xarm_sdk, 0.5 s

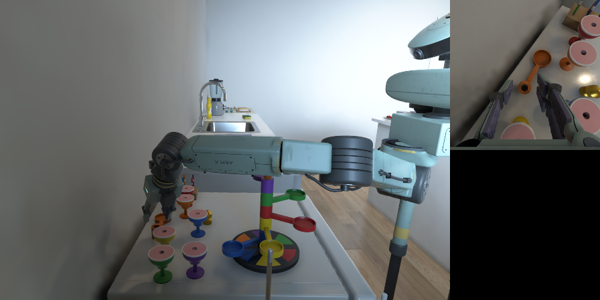R 915 17 926, 29 -45 -85, -84 -54 0, 46. Base. Camera 732 730 1292, -1 -97 -25, -100 1 0
arm.set_servo_cartesian([914.7, 17.0, 926.3, 179.9, -32.3, -57.5])
arm.set_gripper_position(323)
base.move(0.0, 0.0, 0.0)

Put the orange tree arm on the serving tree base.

arm.set_servo_cartesian([915.8, 16.9, 894.9, 179.9, -32.2, -57.5])
base.move(-0.2, -0.2, 0.0)
